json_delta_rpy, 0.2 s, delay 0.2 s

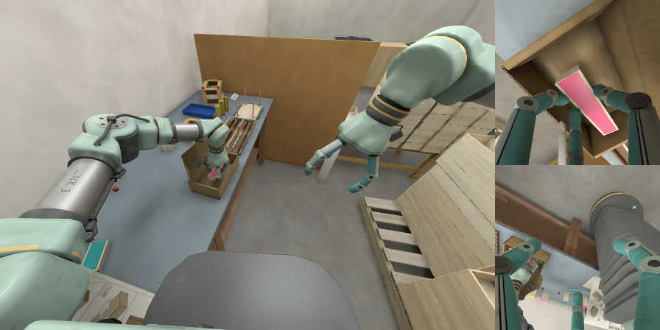R 400 -189 336, 1 26 -97, -97 22 5, 112, tips 0 -64 147, 55 32 147, -56 33 147. L 608 165 82, 9 12 -99, 27 95 14, 32, tips 0 33 147, 14 -13 143, -14 -12 144. Base. Head 3 45. Camera 109 3 634, 71 4 -71, 5 -100 0

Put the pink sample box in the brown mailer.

{"left": {"position": {"x": 0.0, "y": 0.8, "z": -11.2}, "grip": 0.12}}
